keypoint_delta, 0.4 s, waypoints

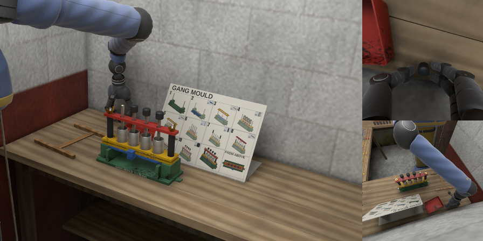R -231 833 1989, 6 98 17, -95 0 33, 36, tips 0 -29 177, 15 29 178, -15 29 178. Base. Camera 860, 2 39 92, 100 -6 0

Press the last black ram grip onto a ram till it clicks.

R500500500486500505514500495t500509500i500492500m500493500
